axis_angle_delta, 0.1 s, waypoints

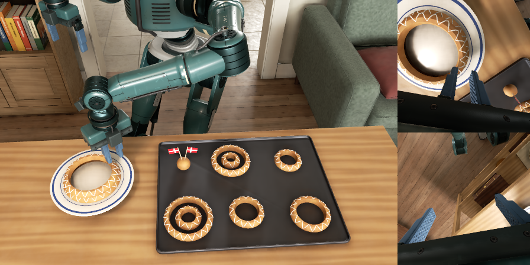R 318 -152 239, 0 0 -100, 0 100 0, 110. L 520 170 109, 1 0 -100, -94 34 -1, 22. Base. Camera 904 663 802, -59 -36 -72, -52 86 0

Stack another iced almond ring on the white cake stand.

right position: 0.0 0.0 0.0
left position: -0.9 4.5 0.8; rotation: 0.99 0.16 0.00 0.8
base: 0.0 0.0 0.0
